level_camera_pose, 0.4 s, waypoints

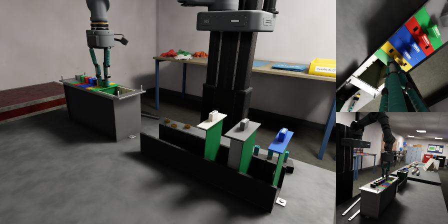R -254 206 858, 0 100 0, -79 0 62, 19. Base. Camera 408, 1 36 93, 100 -2 0
R437551464500600500421500562019 B500500500

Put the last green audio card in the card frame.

R437551464501600500421501561000
